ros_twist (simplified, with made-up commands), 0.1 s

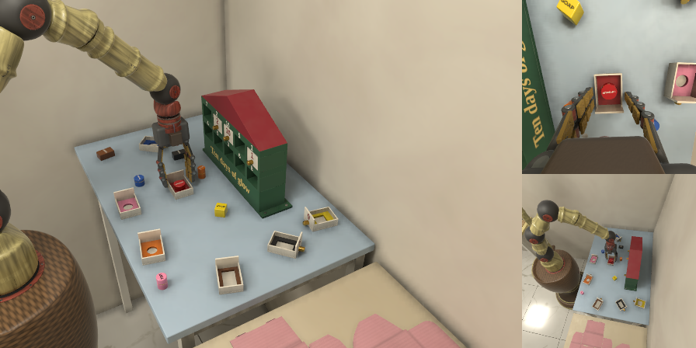R 544 -28 41, -2 -8 -100, -94 33 0, 65. Base. Camera -149 -967 881, 61 54 -59, 67 -74 1

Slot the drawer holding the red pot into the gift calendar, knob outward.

twist: {linear: {x: 0.028, y: 0.071, z: -0.027}, angular: {x: -0.49, y: 0.18, z: 0.00}}
gripper: {position: 0.065}
cmd_vel: {linear: {x: 0.000, y: 0.000}, angular: {z: 0.00}}
